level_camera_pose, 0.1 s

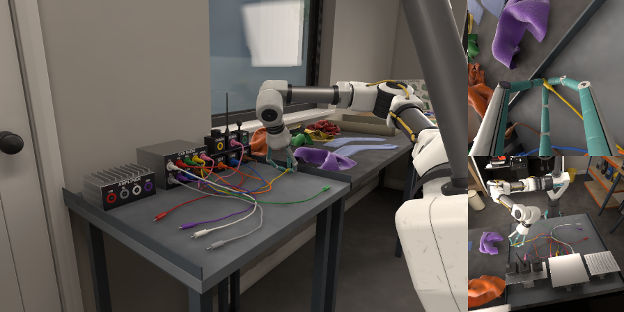R 191 342 1092, 30 81 51, -40 59 -70, 11, tips 0 -12 199, 12 5 199, -11 4 199. Base. Camera 357, 0 26 97, 100 0 0
R548586523530581551460559430011t500500500i500500500m500500500 B500500500

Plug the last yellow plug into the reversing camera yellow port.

R548575525533582546452557433000t500501500i497500499m503501499
